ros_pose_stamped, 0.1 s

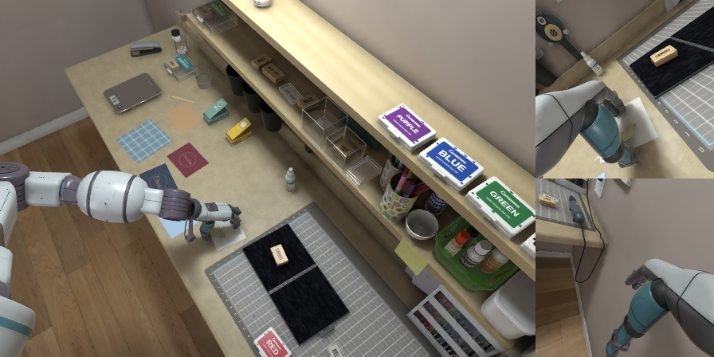R 360 -126 76, 0 0 -100, 100 0 0, 119, tips 21 -14 152, 30 130 154, 6 130 155. L 262 670 24, -4 -4 -100, -76 -65 5, 84, tips 21 -6 153, 30 -110 154, 6 -111 155. Camera 552 147 1173, -12 55 -83, 98 19 -2
right_pose: {position: {x: 0.3601, y: -0.1262, z: 0.0761}, orientation: {x: -0.707, y: -0.707, z: 0.000, w: 0.000}}
right_gripper: {position: 0.1190}
right_thumb: {thumb_x: 0.0213, thumb_y: -0.0136, thumb_z: 0.1519}
right_index: {index_x: 0.0300, index_y: 0.1296, index_z: 0.1536}
right_middle: {middle_x: 0.0057, middle_y: 0.1302, middle_z: 0.1545}
left_pose: {position: {x: 0.2623, y: 0.6700, z: 0.0241}, orientation: {x: 0.908, y: -0.418, z: -0.010, w: 0.025}}
left_gripper: {position: 0.0844}
left_thumb: {thumb_x: 0.0211, thumb_y: -0.0056, thumb_z: 0.1534}
left_index: {index_x: 0.0296, index_y: -0.1101, index_z: 0.1543}
left_middle: {middle_x: 0.0055, middle_y: -0.1107, middle_z: 0.1546}

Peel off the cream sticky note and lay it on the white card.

right_pose: {position: {x: 0.3602, y: -0.1260, z: 0.0761}, orientation: {x: -0.707, y: -0.707, z: 0.000, w: 0.000}}
left_pose: {position: {x: 0.2623, y: 0.6703, z: 0.0250}, orientation: {x: 0.908, y: -0.418, z: -0.010, w: 0.020}}
left_gripper: {position: 0.0848}
left_thumb: {thumb_x: 0.0215, thumb_y: -0.0063, thumb_z: 0.1535}
left_index: {index_x: 0.0296, index_y: -0.1098, index_z: 0.1543}
left_middle: {middle_x: 0.0053, middle_y: -0.1120, middle_z: 0.1550}
